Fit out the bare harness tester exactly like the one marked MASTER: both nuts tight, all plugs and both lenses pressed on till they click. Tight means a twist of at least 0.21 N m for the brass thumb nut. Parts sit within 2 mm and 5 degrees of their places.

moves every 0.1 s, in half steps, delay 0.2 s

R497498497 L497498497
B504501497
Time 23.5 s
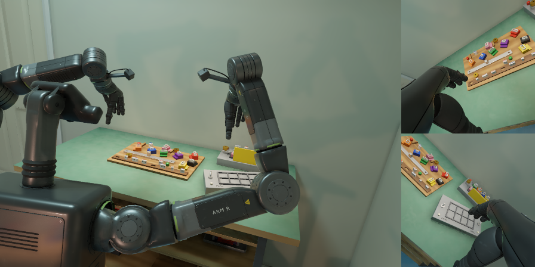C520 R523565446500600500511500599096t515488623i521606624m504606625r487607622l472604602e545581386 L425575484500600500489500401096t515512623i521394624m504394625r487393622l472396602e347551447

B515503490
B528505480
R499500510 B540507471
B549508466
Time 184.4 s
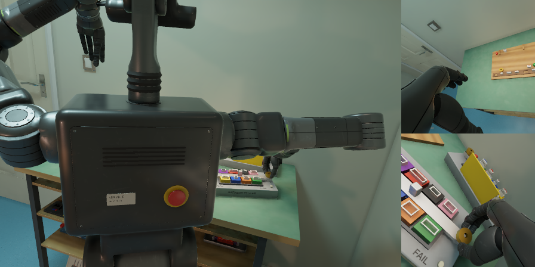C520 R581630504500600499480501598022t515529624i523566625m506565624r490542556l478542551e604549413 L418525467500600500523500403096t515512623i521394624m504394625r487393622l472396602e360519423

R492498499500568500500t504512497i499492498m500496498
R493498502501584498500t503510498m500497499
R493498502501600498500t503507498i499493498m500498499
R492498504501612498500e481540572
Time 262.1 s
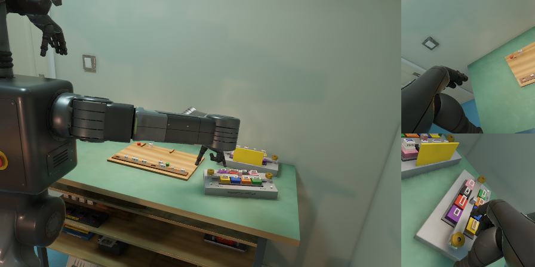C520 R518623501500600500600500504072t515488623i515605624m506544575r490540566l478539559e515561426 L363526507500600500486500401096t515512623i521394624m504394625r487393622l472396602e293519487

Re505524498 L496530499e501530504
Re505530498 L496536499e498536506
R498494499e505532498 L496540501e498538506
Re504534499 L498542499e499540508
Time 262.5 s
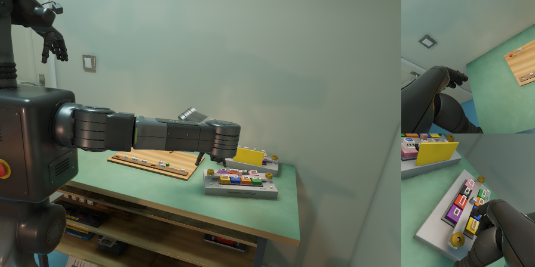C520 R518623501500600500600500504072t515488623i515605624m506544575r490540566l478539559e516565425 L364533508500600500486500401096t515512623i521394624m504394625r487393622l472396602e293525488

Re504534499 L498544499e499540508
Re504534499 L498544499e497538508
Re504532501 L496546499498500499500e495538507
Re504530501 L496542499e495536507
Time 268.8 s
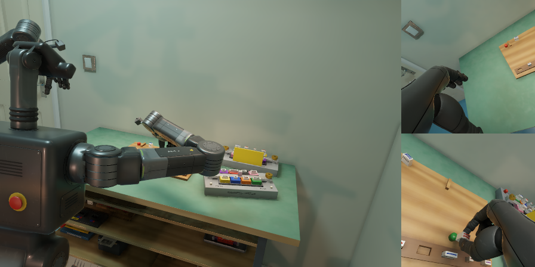C520 R471629530503600506551494586000t515536624i516557625m507544571r490540563l479539557e511594452 L363559508500600500486500401096t515512623i521394624m504394625r487393622l472396602e292550493

R628468444500482500500m500500497r500500497l500500498
R630476444500482500500 L496500499
R630478444500482500500m500500497r500501498l500501498
R631482442500482500500
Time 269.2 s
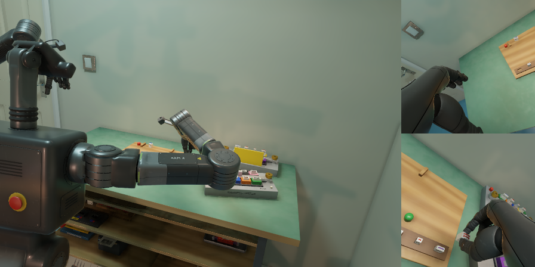C520 R496623519502600506539494592000t515536624i516557625m507544567r490540559l479540554e519590426 L363559507500600500486500401096t515512623i521394624m504394625r487393622l472396602e292549493

R629484442501482498500m500500497r500501498l500501498
R631488442501482498500
R630492444501480498500
R628498445500480500500m500501499r499502499l500501499e496500469
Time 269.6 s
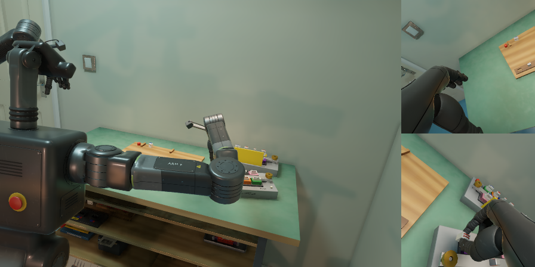C520 R523620508501600506528494596000t515536624i516557625m507544564r491541557l478541552e519587406 L363559507500600500486500401096t515512623i521394624m504394625r487393622l472396602e292550493

R623504446500480500500e497504484
R601514455501480498500e501506498
R566528470501482498500
R531528485501488498500
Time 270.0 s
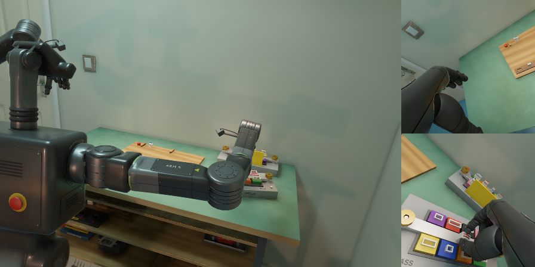C520 R548620497500600506515494599000t515536624i516557625m507545563r490542556l478542551e518587399 L363559507500600500486500401096t515512623i521394624m504394625r487393622l472396602e292550493

R511514493
R501502496499498497500
hold
hold
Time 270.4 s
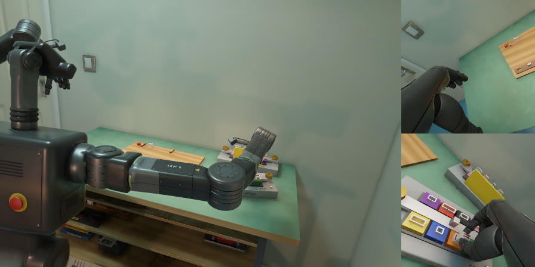C520 R555625494500600507508493599000t515536624i516557625m507545563r490543556l478542551e518587399 L363559507500600500486500401096t515512623i521394624m504394625r487393622l472396602e292550493

R498498506502496501500
R497500508502494501500
R498502506
R497504501501498498500
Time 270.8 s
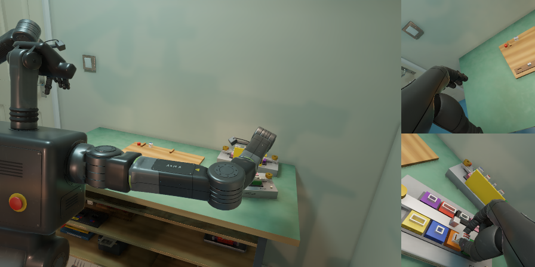C520 R555625495500600507506493600000t515536624i516557625m507545563r490543556l478542551e518587400 L363559507500600500486500401096t515512623i521394624m504394625r487393622l472396602e292550493

R498504499
R498504499
R498506499
R498508499
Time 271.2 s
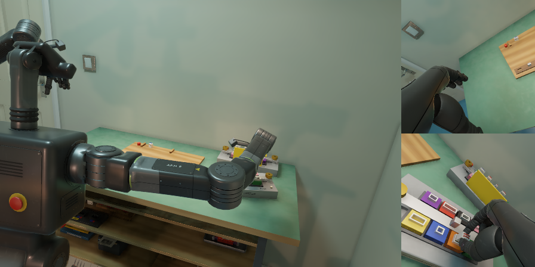C520 R555626495501600507504493600000t515536624i516557625m507545563r490543556l478542551e519587400 L363559507500600500486500401096t515512623i521394624m504394625r487393622l472396602e292550493

hold
R498504499
hold
hold
R501514498499500502500t502518494i503482493
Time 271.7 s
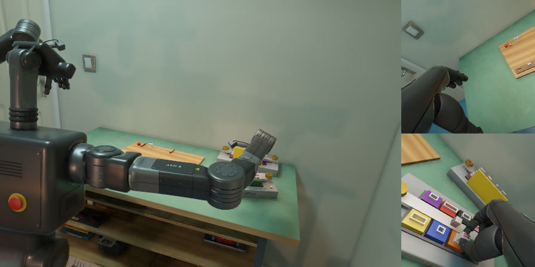C520 R555627495501600508504492600000t515536624i516557625m507545563r490543556l478542551e519587400 L363559507500600500486500401096t515512623i521394624m504394625r487393622l472396602e292550493

R503522497499500504500t502520493i503481492
R505528498
R503530499i504480492
R503530499
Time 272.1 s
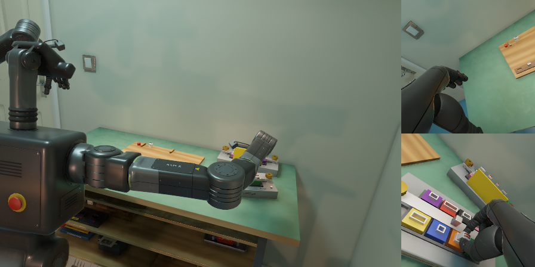C520 R555628495499600508504492600000t515537624i516557625m507545563r490543556l478542551e519587400 L363559507500600500486500401096t515512623i521394624m504394625r487393622l472396602e292550493

hold
R497510501
R491500501
R491496501
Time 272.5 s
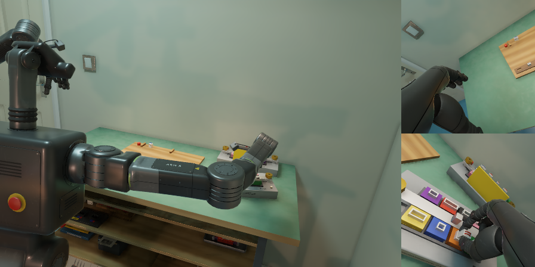C520 R556630495499600508505492600000t516537624i524557626m507545563r490543556l478542551e519587401 L363559507500600500486500401096t515512623i521394624m504394625r487393622l472396602e292550493

R491492501
R489492500
hold
hold
